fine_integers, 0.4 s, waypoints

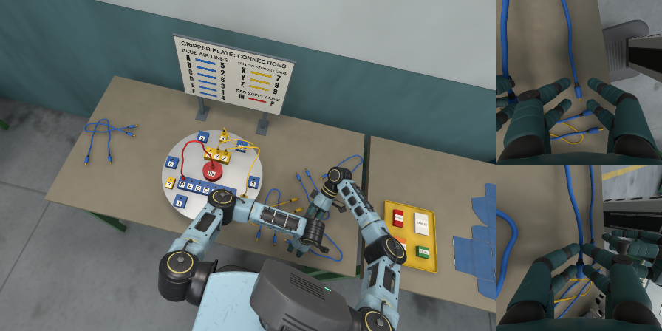R 411 -129 840, -67 20 -72, -70 18 70, 1, tips 19 -6 131, 19 11 131, -19 12 130, -19 -10 130. L 309 -99 838, 0 0 -100, -97 26 0, 23, tips 19 20 131, 19 -20 131, -19 -20 131, -19 19 131. Base. Camera 67 109 1939, 42 5 -91, 27 -96 7
41111,-12857,84039,15624,-20299,-8385,112,1884,-613,13116,1857,1119,13089,-1857,1203,13049,-1857,-1032,13027,30934,-9881,83802,19145,-24899,47,2316,1855,1951,13115,1857,-1985,13097,-1857,-1992,13132,-1857,1924,13084,0,0,0

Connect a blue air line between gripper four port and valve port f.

41105,-12864,84039,15621,-20296,-8382,0,1884,1791,11616,1857,-2321,10883,-1857,-2004,11031,-1857,2143,10985,31506,-10046,81937,21026,-23319,-4,2279,1855,1918,13111,1857,-1994,13093,-1857,-2001,13128,-1857,1927,13078,-4,-5,0
